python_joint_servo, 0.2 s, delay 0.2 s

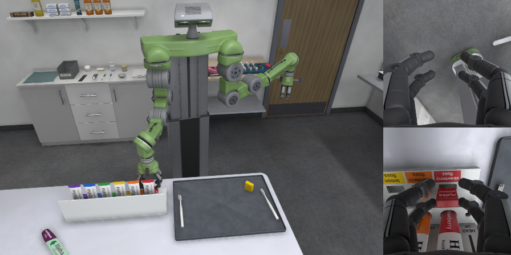R joints 20 -28 93 43 52 -137 -47, 449 -327 82, 1 0 -100, 19 98 1, 36, tips 19 -26 147, 18 26 147, -18 26 147, -18 -26 146. L joints 102 1 93 20 65 -153 112, -15 647 187, 0 0 -100, 86 -51 0, 40, tips 18 28 147, 18 -28 147, -18 -28 146, -18 28 147. Torso joints 777. Base. Camera 1390 -365 1005, -81 21 -55, 26 97 -1
right.servo_j([0.343, -0.491, 1.617, 0.755, 0.915, -2.398, -0.813])
right.gripper.move(0.036)
right.move_thumb(0.019, -0.026, 0.147)
right.move_index(0.018, 0.026, 0.147)
right.move_middle(-0.018, 0.026, 0.147)
right.move_ring(-0.018, -0.026, 0.146)
left.servo_j([1.782, 0.018, 1.631, 0.353, 1.129, -2.673, 1.955])
left.gripper.move(0.040)
left.move_thumb(0.018, 0.028, 0.147)
left.move_index(0.018, -0.028, 0.147)
left.move_middle(-0.018, -0.028, 0.146)
left.move_ring(-0.018, 0.028, 0.147)
torso.move(0.777)
base.move(0.000, 0.000, 0.000)

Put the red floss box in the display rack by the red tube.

right.servo_j([0.338, -0.539, 1.594, 0.836, 0.871, -2.344, -0.848])
right.move_middle(-0.018, 0.021, 0.146)
right.move_ring(-0.018, -0.021, 0.146)
left.move_thumb(0.018, 0.028, 0.146)
left.move_ring(-0.018, 0.028, 0.146)
